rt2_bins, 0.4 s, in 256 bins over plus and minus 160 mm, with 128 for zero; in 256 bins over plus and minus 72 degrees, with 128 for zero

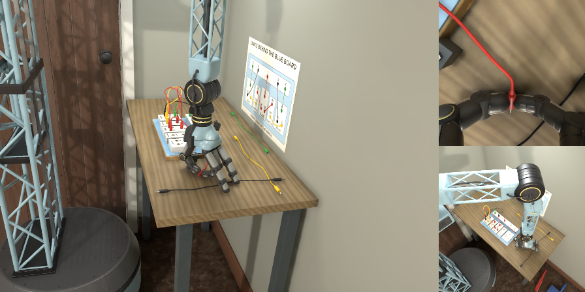R 492 -347 5, 4 -4 -100, 69 -72 5, 3, tips 0 -15 157, 30 111 168, 0 12 159, -30 111 168. Camera 265 -1342 616, 24 86 -44, 97 -23 8

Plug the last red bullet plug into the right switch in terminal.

0 127 127 139 128 128 128 255 128 128 128 128 124 131 128 128 128 128 127 128
